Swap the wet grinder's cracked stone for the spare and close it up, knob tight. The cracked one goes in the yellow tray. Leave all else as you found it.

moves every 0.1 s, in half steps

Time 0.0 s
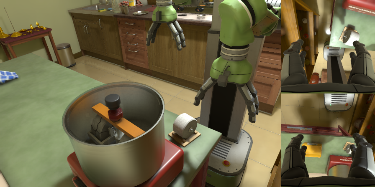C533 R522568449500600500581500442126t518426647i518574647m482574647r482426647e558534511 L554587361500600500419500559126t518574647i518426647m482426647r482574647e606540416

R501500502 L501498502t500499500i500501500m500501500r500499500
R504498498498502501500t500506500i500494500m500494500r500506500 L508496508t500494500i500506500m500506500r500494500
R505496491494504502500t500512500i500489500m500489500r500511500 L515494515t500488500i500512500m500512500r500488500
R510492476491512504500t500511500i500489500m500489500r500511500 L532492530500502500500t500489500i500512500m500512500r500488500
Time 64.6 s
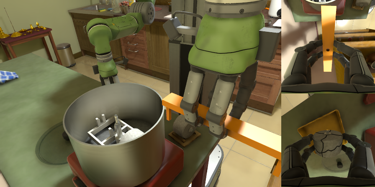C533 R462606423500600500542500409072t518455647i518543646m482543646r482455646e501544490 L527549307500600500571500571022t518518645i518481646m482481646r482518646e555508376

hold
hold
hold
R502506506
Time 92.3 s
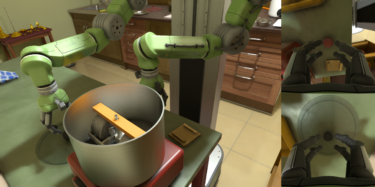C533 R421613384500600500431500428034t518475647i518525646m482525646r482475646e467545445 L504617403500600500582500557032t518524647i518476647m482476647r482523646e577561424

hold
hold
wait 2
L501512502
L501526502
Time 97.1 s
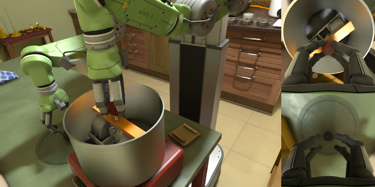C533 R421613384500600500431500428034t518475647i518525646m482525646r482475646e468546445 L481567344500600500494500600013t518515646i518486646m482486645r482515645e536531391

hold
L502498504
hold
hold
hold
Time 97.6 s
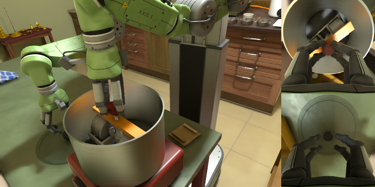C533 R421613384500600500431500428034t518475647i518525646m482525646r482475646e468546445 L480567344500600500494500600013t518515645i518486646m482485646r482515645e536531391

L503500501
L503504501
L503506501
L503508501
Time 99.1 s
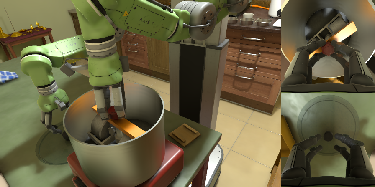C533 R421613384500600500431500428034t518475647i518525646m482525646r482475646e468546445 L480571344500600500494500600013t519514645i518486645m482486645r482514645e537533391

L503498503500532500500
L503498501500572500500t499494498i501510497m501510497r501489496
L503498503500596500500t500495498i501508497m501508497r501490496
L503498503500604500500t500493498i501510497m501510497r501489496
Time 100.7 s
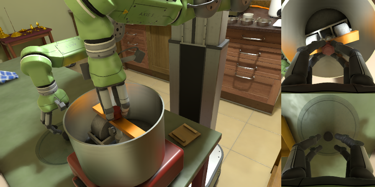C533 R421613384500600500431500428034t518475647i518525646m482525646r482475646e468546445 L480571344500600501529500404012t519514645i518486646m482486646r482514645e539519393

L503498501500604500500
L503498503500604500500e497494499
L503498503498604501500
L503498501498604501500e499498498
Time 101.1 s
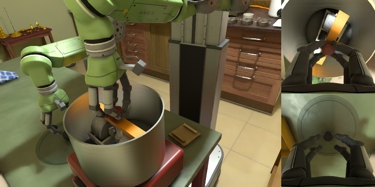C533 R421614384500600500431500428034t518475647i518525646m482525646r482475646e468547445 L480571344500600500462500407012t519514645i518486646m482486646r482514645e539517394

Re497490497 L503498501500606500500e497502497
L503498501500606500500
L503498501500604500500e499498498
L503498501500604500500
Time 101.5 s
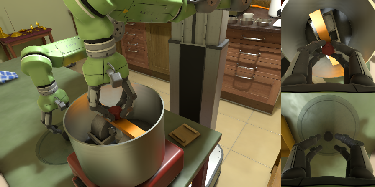C533 R421614384500600500431500428034t518475647i518525646m482525646r482475646e468546445 L480571344501600500404501471012t519514645i518486646m482486646r482514645e539517393

L503498501500604500500e499502498
L503498501501604502500
Re497498497 L503498501501604502500e499504498
L503498503500604500500
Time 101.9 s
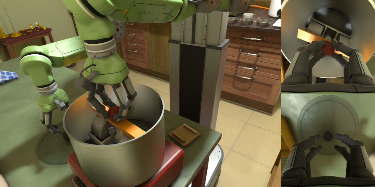C533 R421613384500600500431500428034t518475647i518525646m482525646r482475646e468547445 L480571344500600500407500538012t519514645i518486646m482486646r482514645e539517393

Re497496497 L503498503498604501500e497506499
L503498501500606500500t499492497i501512495m501512495r501487494
L503498503500606500500t500497499i500506498m500506498r500494498
Re497496497 L503498503500604500500t500501500i500499500m500499500r500500501e498498496
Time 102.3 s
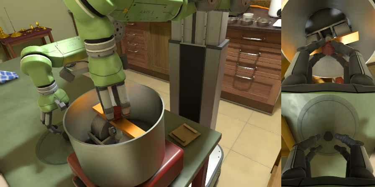C533 R421613384500600500431500428034t518475647i518525646m482525646r482475646e468546445 L480571344500600499462501592013t519514645i518486646m482486646r482514645e540516394

L503498503501574502500r500501500
L503500501500530500500t500502500i500499500m500499500r500501500
L503500501500506500500t500502500i500498500m500498500r500502500
Lt500504500i500496500m500496500r500504500
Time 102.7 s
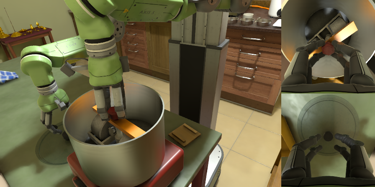C533 R421613384500600500431500428034t518475647i518525646m482525646r482475646e468546445 L480571344500600500494500600018t519517645i518484646m482484646r482517646e540516394

Lt499504500i500496500m500495500
Li500496500
Lt499500500i500498500m500499500
Lt500501500i500498500m500498500r500501500
Lt500501501r500502501
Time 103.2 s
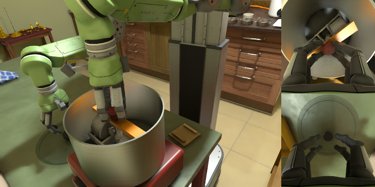C533 R421613384500600500431500428034t518475647i518525646m482525646r482475646e468546445 L480571344500600500494500600025t518520645i518479646m482480646r482520646e540516394

L502498504500468500500t500502501m500498501
L502498504500426500500i500499501r500502501
L503498501500402500500t500501500
L503498501500396500500r500501500
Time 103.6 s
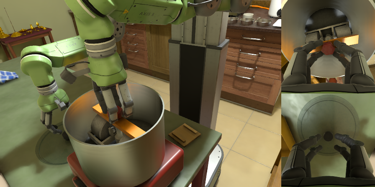C533 R421613384500600500431500428034t518475647i518525646m482525646r482475646e468546445 L480571344500600500442500581028t518522646i518478647m482478647r482522647e539519394

L503498501500394500500
L503498501500394500500
L501498502500394500500
L501498502500396500500
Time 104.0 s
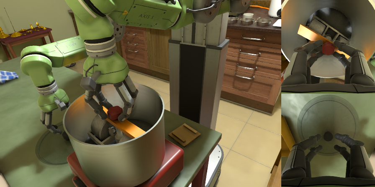C533 R421613384500600500431500428034t518475647i518525646m482525646r482475646e468546445 L480571344500600500401500516029t518522646i518478647m482478647r482522647e539523393

L503498501500396500500
L503500501500394500500
L503500501500394500500
L503498501500394500500
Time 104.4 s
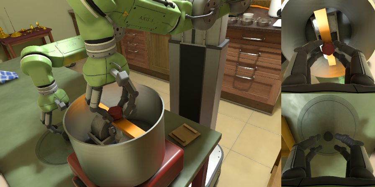C533 R421613384500600500431500428034t518475647i518525646m482525646r482475646e468546445 L480571344500600500414500449029t518522646i518478647m482478647r482522647e538527392

L503498501500396500500
L501498502500396500500
L502498504500394500500e495506498
L503498503500394500500
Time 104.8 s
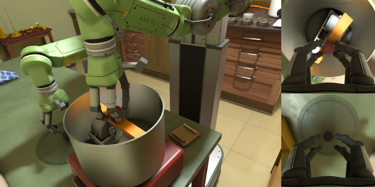C533 R421613384500600500431500428034t518475647i518525646m482525646r482475646e468546445 L480571344500600500486500401029t518522646i518478647m482478647r482522647e537530392

L503500501500396500500e496502495
L503498501500396500500
Re497498497 L501498502500394500500e497498497
L501498502500394500500
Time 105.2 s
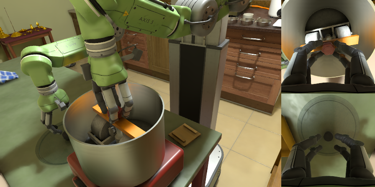C533 R421613384500600500431500428034t518475647i518525646m482525646r482475646e468546445 L480571344500600500552500415029t518522646i518478647m482478647r482522647e537531392

Re497500497 L503498501500396500500e498496496
L503498501500396500500e498496496
L503500503500394500500e498500496
L503498501500394500500e498500494
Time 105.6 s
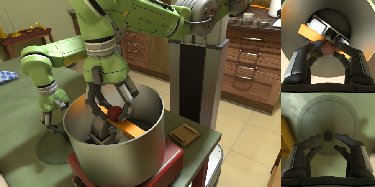C533 R421613384500600500431500428034t518475647i518525646m482525646r482475646e468546445 L480571344500600500599500487029t518522646i518478647m482478647r482522647e537531392

L503496501500394500500e498500496
L503498501500394500500e498500496
L503498501500394500500e498500496
L501498502500396500500e498498496
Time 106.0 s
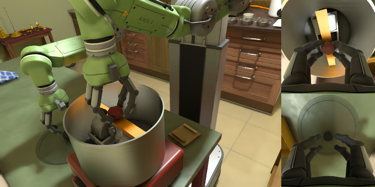C533 R421613384500600500431500428034t518475647i518525646m482525646r482475646e468546445 L480571344500600500579500562029t518522646i518478647m482478647r482522647e537531391

L501498502498396501500e499500498
L503498503498394501500i500502500m500502500r500499500
L503498503500394500500t500496501i500506500m500506500r500495500
L503498501501396502500
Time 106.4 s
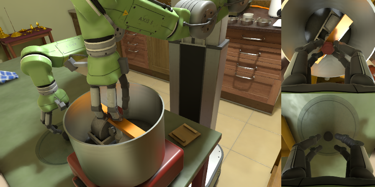C533 R421613384500600500431500428034t518475647i518525646m482525646r482475646e468546445 L480571344500600500512500599024t518520647i518481647m482481647r482520647e537533391

L503498501500426500500t500495500i500506500m500506500r500495500
L503500501500468500500t500494500i500505500m500505500r500495500
Lt500497499i500503499m500503499r500498499
Lt500495498i500508497m500508497r500493497
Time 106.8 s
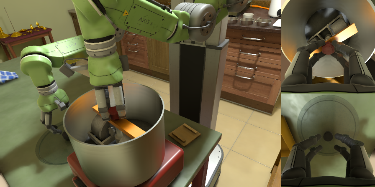C533 R421613384500600500431500428034t518475647i518525646m482525646r482475646e468546445 L480571344500600500488500599016t518517647i518484647m482484647r482517647e536534391

Lt500492496i500512494m500512494r500488495
Li500512495m500512495
L503498503500502500500r500490497
L503496503500532500500i500510496m500510496
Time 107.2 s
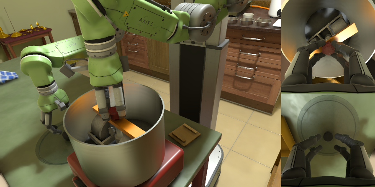C533 R421613384500600500431500428034t518475647i518525646m482525646r482475646e468546445 L480571344500600500491500600014t518515646i518486646m482486646r482515646e536534391

L503496503500574500500i500511496r500490496
L503496503500598500500t500492497i500513495m500512495r500488495
L503496503500604500500t500491497i500515494m500514495r500487495
Re497500497 L503496503500606500500t500490496i500516493m500515494r500486494e503476501
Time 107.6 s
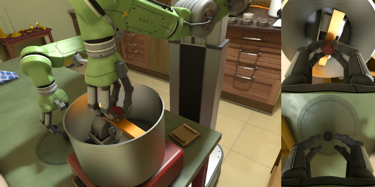C533 R421613384500600500431500428034t518475647i518525646m482525646r482475646e468546445 L480571344500600500551500586013t519515646i518486646m482486646r482514646e537532391

L503496503500606500500
L503496503500606500500
L503496503501606502500r500487495
L503496503501606502500
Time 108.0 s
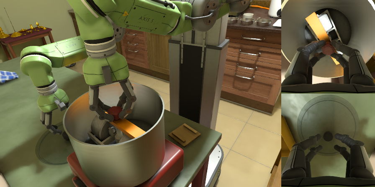C533 R421613384500600500431500428034t518475647i518525646m482525646r482475646e468547445 L480571344500600500599500514013t519514646i518486646m482486646r482514645e538528392

L503496503500606500500
Re497500497 L503498503500606500500e500472500
L503498503500606500500
L503496503500604500500
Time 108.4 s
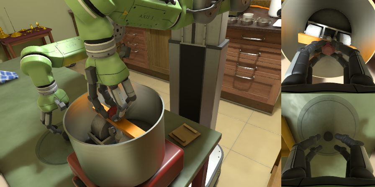C533 R421613384500600500431500428034t518475647i518525646m482525646r482475646e468547446 L480571344500600500580500439012t519514646i518486646m482487646r482514645e539523393

L503496503500606500500
L503496503500606500500
L503496503498604501500
L503498501498604501500
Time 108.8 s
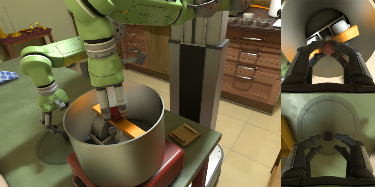C533 R421613384500600500431500428034t518475647i518525646m482525646r482475646e468547445 L480571344500600500523500403012t519514646i518486646m482487646r482514646e539519393

L504498500500606500500
L503496501500606500500
L503498501500606500500e497496497
L503498501500606500500
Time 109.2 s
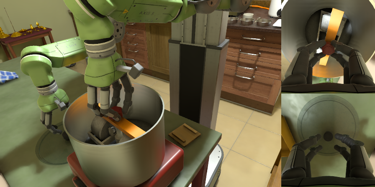C533 R421613384500600500431500428034t518475647i518525646m482525646r482475646e468547445 L480571344500600500438500421012t519514646i518486646m482487646r482514646e539517394

L503496501500606500500e497500497
L503496501500604500500
Re497498497 L503498501500606500500e497502497
Re497480497 L503498501500606500500t499491496i501516493m501513494r501486494e497506497
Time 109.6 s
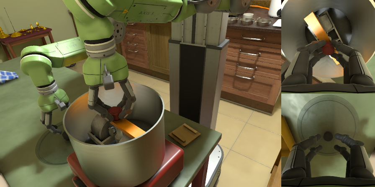C533 R421613384500600500431500428034t518475647i518525646m482525646r482475646e468548445 L480571344501600500401501489012t519514646i518486646m482487646r482514646e539517394

L503496501500606500500i501516493m501514494r501486494
L503498501500606500500i501516493m501514494r501486494e499498498
L503498501501606502500i501516493m501514494r501486494
L503496501501604502500i501515493m501513494r501486494e499500498
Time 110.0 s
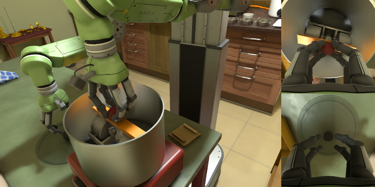C533 R421613384500600500431500428034t518475647i518525646m482525646r482475646e468546445 L480571344500600500422500563012t519514646i518486646m482487646r482514645e539516394

Re497494497 L501498502500604500500t499492497i501514494m501512495r501488495e497504499
L502498504500606500500t500496499i501506498m501506498r501494498
L503498503500606500500t500501500i500500501m500500501r500501500
L503498503500574500500i500499500m500499500e499496498
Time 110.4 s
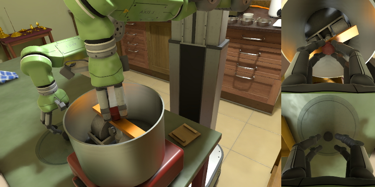C533 R421613384500600500431500428034t518475647i518525646m482525646r482475646e468546445 L480571344500600500487500599015t519516646i518484647m482486647r482516646e540515394

L502498504500530500500t500502500i500499500m500499500r500501500
L502498504500506500500t500502500i500498499m500498499r500502500
Lt500504500i500497500m500496500r500504500
L503498501t499506500i500494500m500493500r500507500
